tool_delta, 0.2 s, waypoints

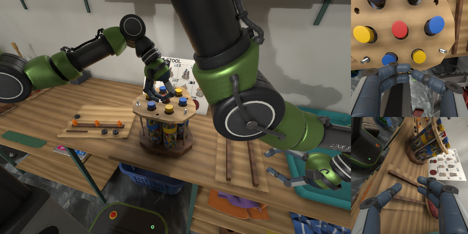R 302 426 290, -62 54 58, -3 -75 66, 32, tips 0 -25 145, 12 24 147, -12 24 147. L -53 332 488, 5 100 -4, 87 -6 -48, 1, tips 0 12 130, 12 -6 130, -12 -7 131. Base. Camera 604, 0 64 77, 100 0 0

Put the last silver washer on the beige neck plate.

R501500500500500500499t500500500i500500500m500500500 L520557503500501493499t500496498i500502499m500503499 B501501500
